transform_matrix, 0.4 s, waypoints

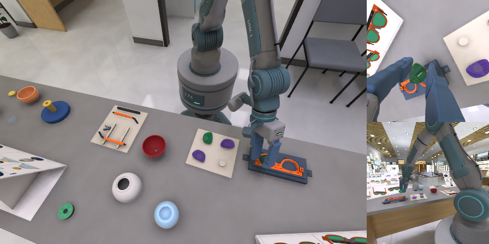R 447 420 83, 32 29 -90, -47 -78 -41, 35. Base. Camera 761 366 644, -45 -33 -83, -54 84 -5
matrix: 0.820 -0.474 0.321 0.447 -0.561 -0.777 0.285 0.420 0.114 -0.414 -0.903 0.083; gripper: 0.035
base: 0.000 0.000 0.000

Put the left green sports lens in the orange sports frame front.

matrix: 0.525 -0.847 0.084 0.404 -0.849 -0.513 0.126 0.476 -0.064 -0.137 -0.988 0.070; gripper: 0.026
